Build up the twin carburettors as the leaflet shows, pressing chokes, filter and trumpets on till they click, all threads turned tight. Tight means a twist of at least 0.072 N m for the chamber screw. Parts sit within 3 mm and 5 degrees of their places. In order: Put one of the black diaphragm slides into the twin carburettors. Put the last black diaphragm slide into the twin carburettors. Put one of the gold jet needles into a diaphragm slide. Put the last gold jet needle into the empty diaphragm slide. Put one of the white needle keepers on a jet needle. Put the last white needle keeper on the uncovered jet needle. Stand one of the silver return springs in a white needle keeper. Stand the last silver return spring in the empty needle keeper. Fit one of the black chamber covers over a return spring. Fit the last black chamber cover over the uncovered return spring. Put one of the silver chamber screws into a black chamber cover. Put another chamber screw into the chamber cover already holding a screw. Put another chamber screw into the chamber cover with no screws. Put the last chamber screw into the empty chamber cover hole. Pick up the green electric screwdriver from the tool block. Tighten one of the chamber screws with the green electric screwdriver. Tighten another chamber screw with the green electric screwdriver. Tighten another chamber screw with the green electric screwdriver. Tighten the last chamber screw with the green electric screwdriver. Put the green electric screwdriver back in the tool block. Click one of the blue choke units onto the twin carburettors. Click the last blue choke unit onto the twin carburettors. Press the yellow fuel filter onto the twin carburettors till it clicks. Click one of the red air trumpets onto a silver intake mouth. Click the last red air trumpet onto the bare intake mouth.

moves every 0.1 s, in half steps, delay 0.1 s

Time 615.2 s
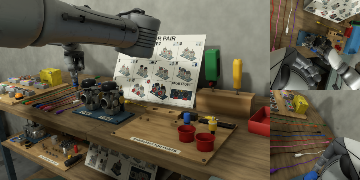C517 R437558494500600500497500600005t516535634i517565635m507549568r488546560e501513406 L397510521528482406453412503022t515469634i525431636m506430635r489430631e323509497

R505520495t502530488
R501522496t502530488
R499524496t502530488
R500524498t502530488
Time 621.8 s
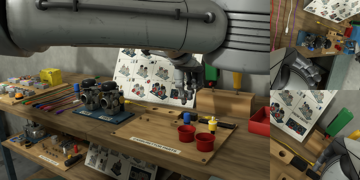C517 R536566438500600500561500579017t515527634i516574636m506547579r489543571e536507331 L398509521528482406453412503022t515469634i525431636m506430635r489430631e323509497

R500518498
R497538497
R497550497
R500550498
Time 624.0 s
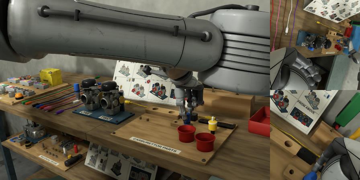C517 R536580438500600500561500579009t516532634i517568636m506547579r489543571e535514332 L398509521528482406453412503022t515469634i525431636m506430635r489430631e323509497

Rt500505499i501493498
Rt502517494i503483493m500500498r500500497
Rt503528489i505474488m500500496
Rt503531488i505472487r500500497
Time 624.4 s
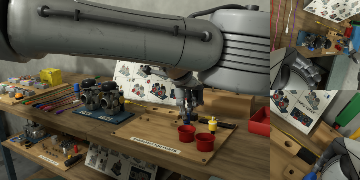C517 R536580438500600500561500579006t516533634i517564635m506547579r489543570e535514332 L398510521528482406453412503022t515469634i525431636m506430635r489430631e323509497

Rt503531488i505472487m500500497r500500497
Rt503530488m500500497r500500497
Rt503530488i504471487m500500497r500500497
Rt503530488m500500497r500501497
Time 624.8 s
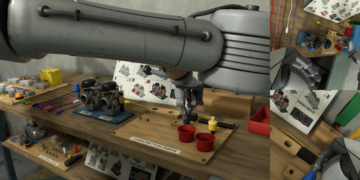C517 R536580438500600500561500579005t516534634i519564635m506547574r489543566e535514332 L398509521528482406453412503022t515469634i525431636m506430635r489430631e323509497

Rt503529488i504471486m500500497r500501497
R500486498t503529488m500500497r500501497
R498462499t504529488m500500497r500501497
R486438501500498500500t503530488m500501497
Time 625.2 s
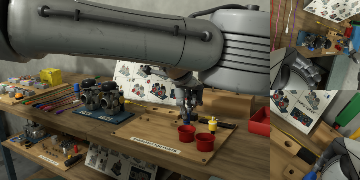C517 R536579438500600500561500579005t516534634i517564635m507547571r489545562e535512332 L398510521528482406453412503022t515469634i525431636m506430635r489430631e323509497

R463424507500492500500t504530488r500501499
R437432513500486500500t504530488m500501498r500502499
R412452520500480500500t504530488e499498537
R399470525498478500500t503530488
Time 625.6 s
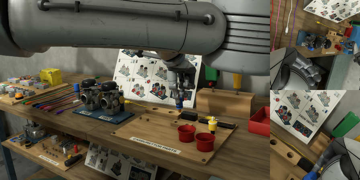C517 R526564440500600501555499583006t516534634i517564635m507548568r489546560e536508335 L397509521528482406453412503022t515469634i525431636m506430635r489430631e323509497

R395478526498476500500t503530488
R395476526500476500500t503530488
R395478524500476500500t503530488
R395478524500476500500t503530488
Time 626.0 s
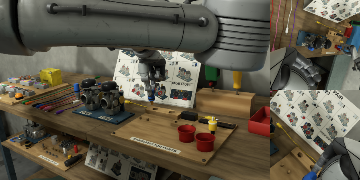C517 R504559447501600500540500592006t516534634i517564635m507549567r489547560e535509348 L398510521528482406453412503022t515469634i525431636m506430635r489430631e323509497

R395476524500476502500t503530488
R396478528500476502500t503530488
R399482533500476500500t503530488
R401484543500476500500t503530488e468512586
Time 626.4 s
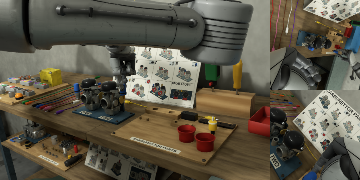C517 R481555453501600500523500597006t516534634i517564635m507549567r489547560e531509364 L397510521528482406453412503022t515469634i525431636m506430635r489430631e323509497

R407488556500476502500t503530488e458514591
R422494569500476502500t503530488e457510585
R443498580500476500500t503530488e456506579
R465508575500480500500t503530488
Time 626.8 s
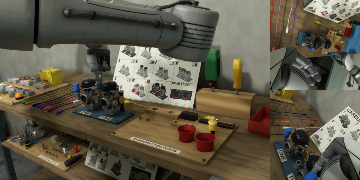C517 R463554467500600499505501600006t516534634i517564635m507549567r489547560e522511383 L397510521528482406453412503022t515469634i525431636m506430635r489430631e323509497

R485522549502488501500t503530488
R497522523504494501500t503530488
R503512505t503530488
Rt503530488
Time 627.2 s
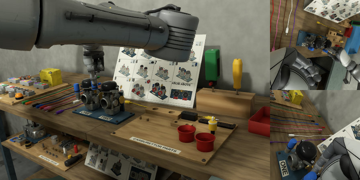C517 R459558477500600499496501600006t516534634i517564635m507549567r489547560e519513387 L397510521528482406453412503022t515469634i525431636m506430635r489430631e323509497

Rt503530488
Rt503530488
R501502498500500502500t503530488
R505510497499500506500t503530488
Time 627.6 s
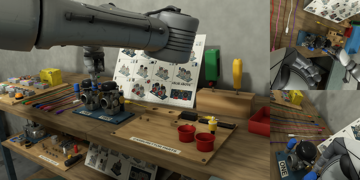C517 R459558477500600500496500600006t516534634i517564635m507549567r489547560e519513387 L397510521528482406453412503022t515469634i525431636m506430635r489430631e323509497

R505516497499500506500t503530488
R503522497t503530488
R500524498t503530488
R500524498500500500500t503530488
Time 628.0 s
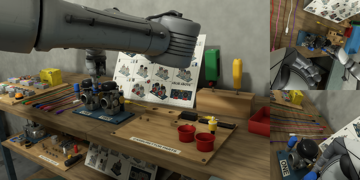C517 R460562477497600500496500600006t516534634i517564635m507549567r489547560e519516385 L398510521528482406453412503022t515469634i525431636m506430635r489430631e323509497

R499524496t503530488
R501526496t503530488i505472487
R501530496t503529488
Rt503529488i505471486
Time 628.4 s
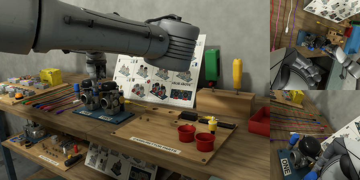C517 R460564477497600500496499600005t516535634i518564635m507549567r489547560e519517385 L397509521528482406453412503022t515469634i525431636m506430635r489430631e324509497

Rt503529488
Rt503529488
R499526496t503529489
R499522496t503529489
